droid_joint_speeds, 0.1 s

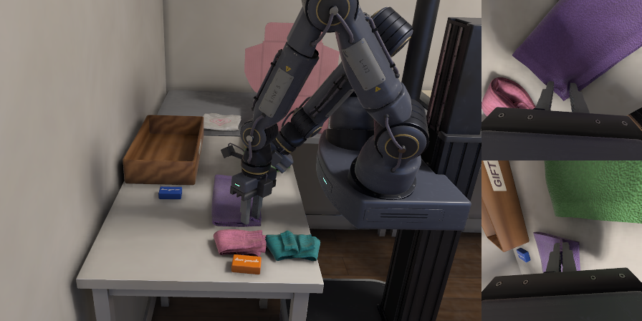R joints -85 77 -44 135 8 -24 148, 376 -28 794, 67 -1 -74, -74 1 -67, 3. L joints -12 37 -13 123 -31 21 -16, 382 186 790, 5 -3 -100, -71 -70 -1, 27. Torso joints 481. Base. Camera 440 1113 1371, -3 -91 -42, -100 2 3

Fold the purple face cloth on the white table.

[0.00, -0.02, -0.01, 0.01, -0.01, 0.00, -0.01, 0.84, 0.00, 0.00, 0.00, 0.00, 0.00, 0.00, 0.00, 0.75, 0.000, 0.000, 0.000, 0.00]
